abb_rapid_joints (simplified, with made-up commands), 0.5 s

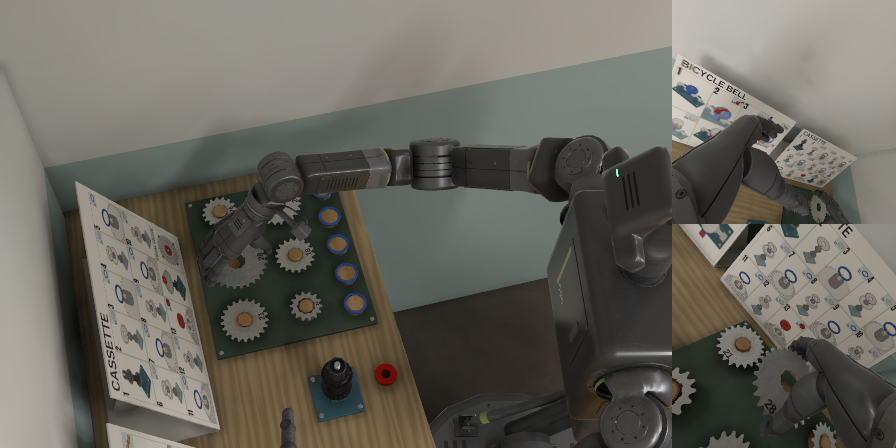R joints 49 29 -32 72 52 -70 -15, 609 -250 73, -1 -1 -100, 85 53 -1, 96, tips 15 -10 123, 21 117 117, 4 115 120, -13 113 118, -28 110 98. L joints 54 36 -5 103 61 -90 95, 554 217 415, 34 -88 -34, -80 -46 39, 96, tips 15 12 123, 21 -106 124, 4 -106 125, -13 -107 122, -28 -104 102. Torso joints 367. Base. Camera 468 662 1703, -2 -52 -85, -100 2 1
T_ROB_R: MoveAbsJ [48.7,29.1,-31.7,71.8,51.9,-70.3,-15.4], v10, fine, tool0;
T_ROB_R: g_MoveTo 96.0;
T_ROB_R: Set_thumb [15.1,-9.6,123.1];
T_ROB_R: Set_index [21.4,116.5,116.7];
T_ROB_R: Set_middle [4.0,114.9,120.1];
T_ROB_R: Set_ring [-12.9,113.2,117.8];
T_ROB_R: Set_little [-28.1,109.8,98.0];
T_ROB_L: MoveAbsJ [54.1,35.7,-5.0,103.3,60.6,-89.9,94.7], v10, fine, tool0;
T_ROB_L: g_MoveTo 96.0;
T_ROB_L: Set_thumb [15.0,12.0,123.1];
T_ROB_L: Set_index [21.1,-105.6,124.2];
T_ROB_L: Set_middle [4.0,-106.2,125.3];
T_ROB_L: Set_ring [-12.6,-106.9,121.5];
T_ROB_L: Set_little [-28.2,-104.4,102.2];
Set_torso [366.8];
Set_base [0.0,0.0,0.0];

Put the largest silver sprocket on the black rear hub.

T_ROB_R: MoveAbsJ [47.1,28.8,-34.9,94.8,46.9,-81.7,4.0], v300, fine, tool0;
T_ROB_R: g_MoveTo 95.3;
T_ROB_R: Set_thumb [13.6,6.5,126.1];
T_ROB_R: Set_index [20.2,111.3,119.0];
T_ROB_R: Set_middle [3.8,108.8,121.2];
T_ROB_R: Set_ring [-12.3,108.8,119.9];
T_ROB_R: Set_little [-28.0,109.9,98.0];
T_ROB_L: MoveAbsJ [54.1,35.7,-5.0,103.3,60.5,-89.8,94.7], v10, fine, tool0;
Set_base [-0.1,0.2,0.0];
